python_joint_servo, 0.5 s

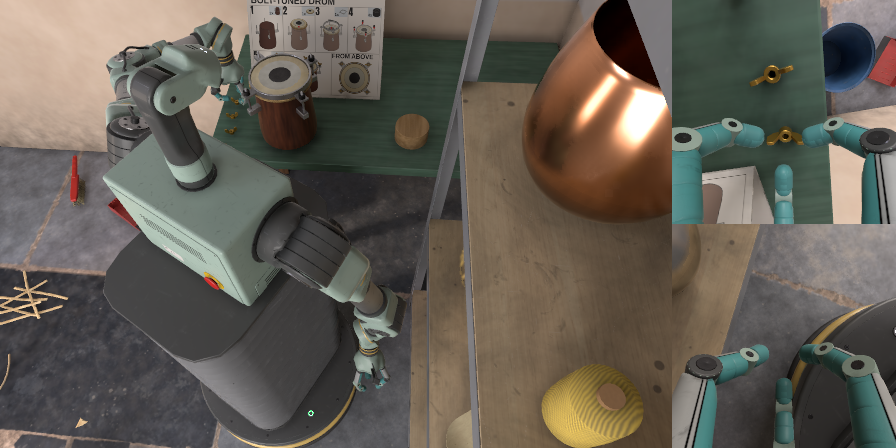R joints 17 20 -108 39 -134 47 117, 88 -314 333, -34 -25 -91, -28 95 -15, 36, tips 0 -26 146, 22 13 147, -22 13 147. L joints 63 57 -70 71 -132 98 121, 518 478 784, 0 0 -100, -74 67 0, 40, tips 0 27 133, 25 -14 132, -25 -15 132. Torso joints 337. Base. Camera -224 -478 1839, 42 33 -85, 56 -83 -4
right.servo_j([0.295, 0.341, -1.893, 0.677, -2.347, 0.816, 2.040])
right.gripper.move(0.036)
right.move_thumb(0.000, -0.026, 0.146)
right.move_index(0.022, 0.013, 0.147)
right.move_middle(-0.022, 0.013, 0.147)
left.servo_j([1.093, 0.998, -1.230, 1.246, -2.311, 1.709, 2.104])
left.gripper.move(0.040)
left.move_thumb(0.000, 0.027, 0.133)
left.move_index(0.025, -0.014, 0.132)
left.move_middle(-0.025, -0.015, 0.132)
torso.move(0.337)
base.move(0.000, 0.000, 0.000)

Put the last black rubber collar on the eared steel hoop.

right.servo_j([0.294, 0.341, -1.893, 0.677, -2.347, 0.816, 2.040])
right.move_thumb(0.000, -0.026, 0.147)
right.move_index(0.023, 0.013, 0.147)
left.servo_j([1.052, 0.974, -1.220, 1.202, -2.304, 1.661, 2.115])
left.gripper.move(0.015)
left.move_thumb(0.000, 0.016, 0.132)
left.move_index(0.012, -0.007, 0.131)
left.move_middle(-0.012, -0.007, 0.131)
